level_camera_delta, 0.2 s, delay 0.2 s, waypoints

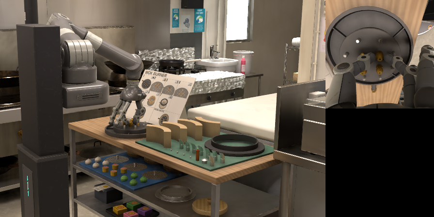R -153 563 2331, -5 100 -3, -79 -6 -61, 21, tips 0 -23 175, 30 106 172, 0 21 178, -30 95 177. Camera 632, 0 21 98, 100 -1 0

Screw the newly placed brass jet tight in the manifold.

R500499500500500500500t500500500i500500501m500499500r500500500
